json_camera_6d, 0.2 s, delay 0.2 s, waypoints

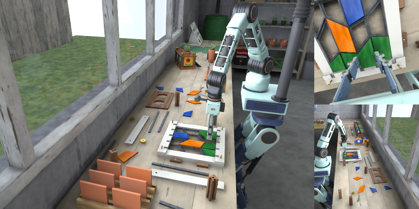R 263 139 1207, -1 90 43, 26 -42 87, 51. Base. Camera 708, 1 -90 -43
{"arm": {"position": [0.263, 0.139, 1.207], "rotation": [-0.966, -0.121, 0.228, 0.257, -0.416, 0.872], "gripper": 0.051}, "base": [0.000, 0.000, 0.000]}

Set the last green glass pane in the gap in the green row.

{"arm": {"position": [0.263, 0.151, 1.213], "rotation": [-0.966, -0.121, 0.227, 0.257, -0.415, 0.873], "gripper": 0.047}, "base": [0.000, 0.000, 0.000]}
